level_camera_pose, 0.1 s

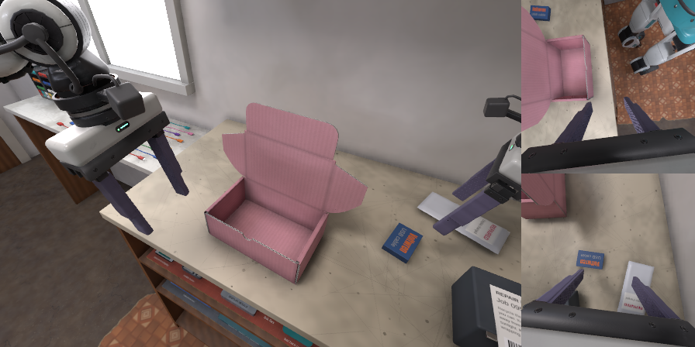R 380 373 331, -17 97 17, 71 0 71, 114. L -158 303 276, 17 98 1, -47 9 -88, 75. Base. Camera 471, 0 65 76, 100 0 0
R595593333483597517571500571114 L460576319517598501453509412075 B500500500

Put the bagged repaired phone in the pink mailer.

R607595338484597518574499567114
